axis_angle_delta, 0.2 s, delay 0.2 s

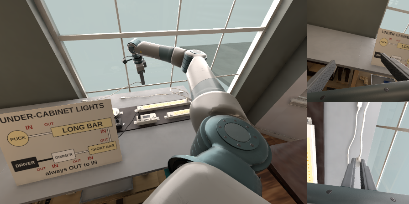R 641 -586 123, 1 -18 -98, 80 -58 12, 13. L 461 471 274, 76 -55 -35, -45 -83 32, 128. Base. Head -50 41. Camera 108 -65 569, 48 -58 -65, -77 -64 0

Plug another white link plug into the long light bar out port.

right position: -5.1 3.3 7.8; rotation: 0.72 -0.67 0.20 34.5; gripper: 0.0
left position: 0.0 0.0 0.0; rotation: 0.69 -0.42 0.59 0.1
base: 0.0 0.0 0.0
